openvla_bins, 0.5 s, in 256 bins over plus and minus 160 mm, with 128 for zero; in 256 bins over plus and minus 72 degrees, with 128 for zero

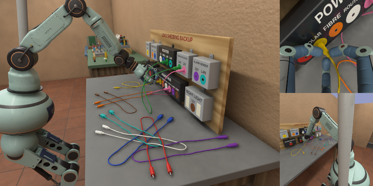R 97 -69 1163, 82 55 17, -52 83 -20, 15, tips 0 -16 132, 13 8 132, -14 8 132. Base. Camera 424, -4 -93 -35

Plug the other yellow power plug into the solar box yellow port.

113 107 117 128 128 127 49 128 128 129 129 128 128 128 128 128 128 128 128
